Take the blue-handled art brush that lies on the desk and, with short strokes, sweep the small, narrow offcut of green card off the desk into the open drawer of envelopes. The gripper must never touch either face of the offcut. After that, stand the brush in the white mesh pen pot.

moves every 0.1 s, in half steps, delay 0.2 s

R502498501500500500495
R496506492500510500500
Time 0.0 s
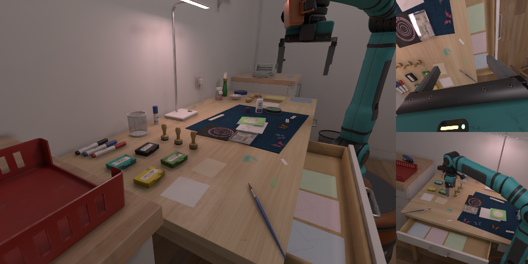C522 R575515405500600500587500450110

R488520481500526500491
R474542464500550500500
R461560446500572500490
R453574433500588500500
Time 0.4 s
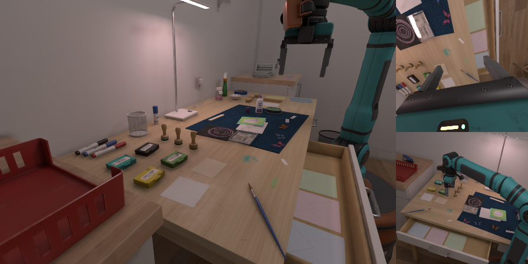C522 R573518402500600500580500440096

R448582425500598500491
R447586422499602502500
R447588422499604502490
R447588420499604502500
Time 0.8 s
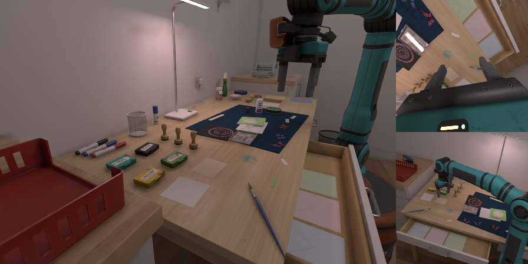C522 R565531390500600500539500408077

R447586420500602500490
R445586422500602500500
R445586422500604500491
R445588422499604502500
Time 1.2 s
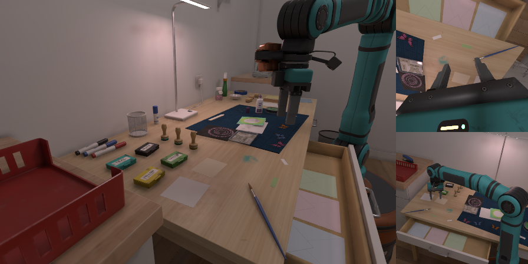C522 R556546377500600500482500402057

R447586420499604502491
R447588422499602502500
R450590425500602500494
R452594430500598500500
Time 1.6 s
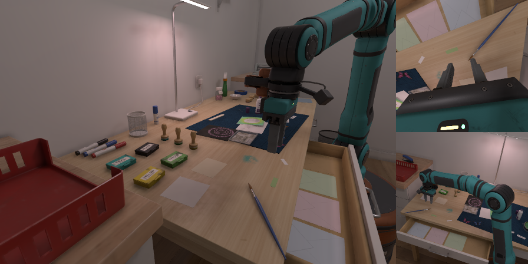C522 R546560364500600500430500428039

R460596439500592500500
R468588453499578502500
R478572465499562502500
R486550478497542501500
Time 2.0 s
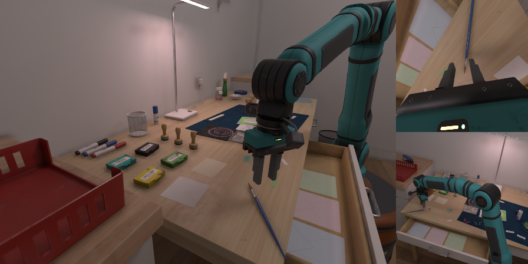C522 R539576353500600501404501473033

hold
hold
R502500501500502500500
hold
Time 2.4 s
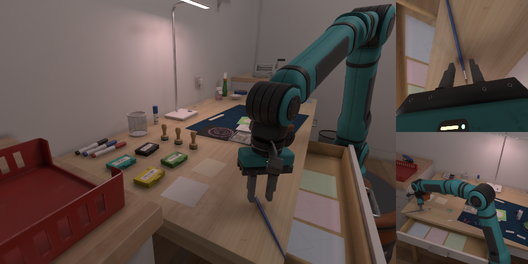C522 R537583350500600500400500491033

hold
R502496501
hold
R502494501
R504492501
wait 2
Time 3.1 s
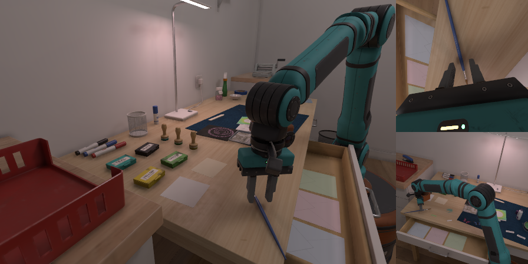C522 R537583350500600500400500491033

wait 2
R502500501
R502504501
R504508501500502500500
R503510503
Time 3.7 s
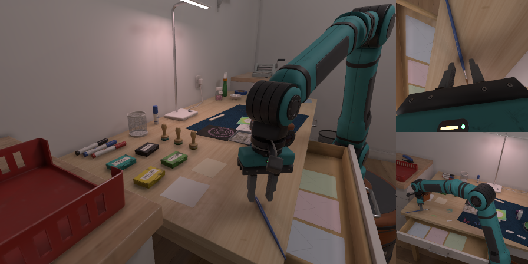C522 R537583351500600500400500491033

R505512504
R505512504
R506512502
R504512501500502500500
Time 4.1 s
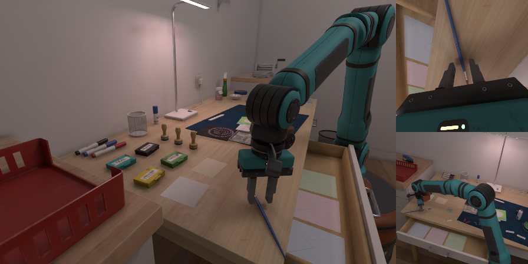C522 R538585351500600500400500492033

R504512501
R502512501
R502512501
R502512501
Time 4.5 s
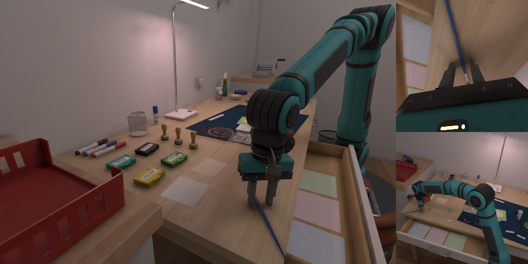C522 R538587351500600500400501493033

R502496501
hold
hold
hold
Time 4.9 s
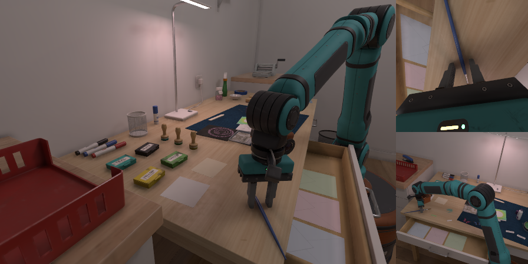C522 R538588351500600500400500493033

hold
hold
R502496501500500500466
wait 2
R502498501
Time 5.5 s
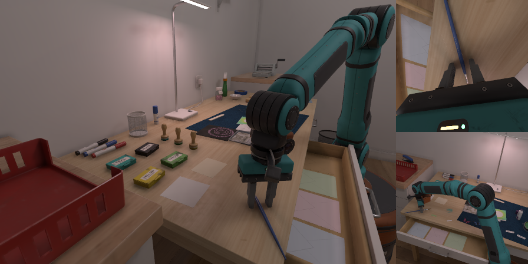C522 R538588351501600500400501493019

hold
hold
R506488502496494501500
R511468506487484500500
R519452513481474500500
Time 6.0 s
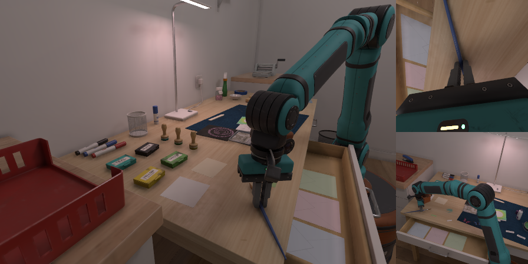C522 R538588351501600500400501492008

R528448518475466498500
R535456523474462495500
R538464524473460493500
R540470526472462490500
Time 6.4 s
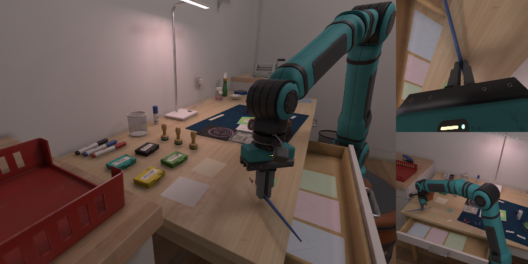C522 R542580353503599488403500476008

R543476528472462490500
R543478528472462488500
R545478528475460487500
R545478528476460485500
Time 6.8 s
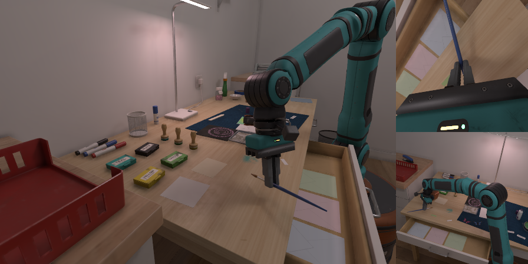C522 R548576358513596474411500455008

R543478528476460483500
R543478528476460483500
R543480528477460481500
R545484530479460480500
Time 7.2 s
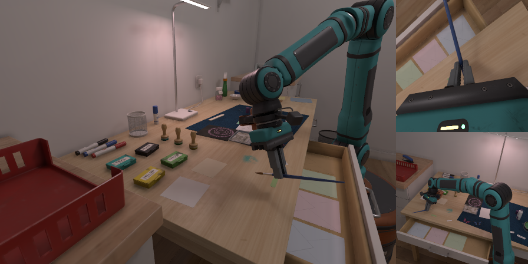C522 R555573362528590466423500436008

R545490530480460478500
R541498527483462477500
R536506525486466480500
R528508518491474484500
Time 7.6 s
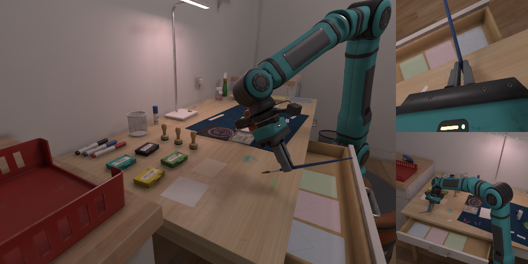C522 R561572367546582465439499421008

hold
R511500506
R506498502498498499500
hold
